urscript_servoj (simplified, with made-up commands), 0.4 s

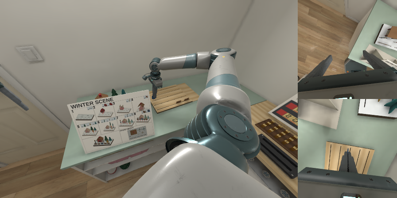R joints 100 80 -113 108 88 -77 -39, 485 -531 89, -1 0 -100, 92 -39 -1, 2. L joints 104 27 -91 79 101 -98 58, 684 160 308, 0 1 -100, 9 -100 -1, 128. Torso joints 704. Base. Head -47 44. Camera 111 -62 633, 49 -53 -70, -73 -68 0
right: servoj([1.7454, 1.3894, -1.9660, 1.8842, 1.5295, -1.3524, -0.6779])
right: rq_move(251)
left: servoj([1.8212, 0.4748, -1.5872, 1.3860, 1.7710, -1.7116, 1.0110])
left: rq_move(0)
set_torso([0.704])
set_base([0.000, 0.000, 0.0000])
set_head([-0.8220, 0.7694])

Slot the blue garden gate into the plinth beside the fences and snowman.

right: servoj([1.7216, 1.1503, -1.9554, 1.8684, 1.5567, -1.3131, -0.4826])
right: rq_move(254)
left: servoj([1.8213, 0.4753, -1.5870, 1.3875, 1.7713, -1.7111, 1.0120])
set_base([0.000, 0.000, 0.0002])
set_head([-0.8195, 0.7687])
